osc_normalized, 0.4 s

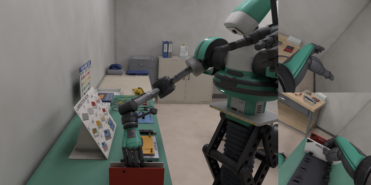R 528 1 122, -17 13 -98, 45 89 4, 0, tips 20 60 113, 22 71 126, 4 72 126, -12 73 122, -27 80 109. L 506 375 585, 93 -21 -29, -25 -97 -8, 96, tips 15 12 123, 21 -106 124, 4 -106 125, -13 -107 122, -28 -104 102. Base. Camera 912 711 623, -45 -85 -26, -89 46 2

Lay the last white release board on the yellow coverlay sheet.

[0.001, -0.002, 0.061, 0.033, -0.023, -0.005, 1.00, 0.000, 0.000, 0.000, 0.000, 0.000, 0.000, 0.000, 0.017, 0.003, 0.000, 0.000, 0.000, 0.000, 0.000, 0.000, 0.000, 0.000, 0.000, 0.000, 0.000, 0.000, -1.00, 0.000, 0.000, 0.000, 0.000, 0.000, 0.000, 0.000, 0.000, 0.000, 0.000, 0.000, 0.000, 0.000, 0.000, 0.000, 0.000, 0.000, 0.000]
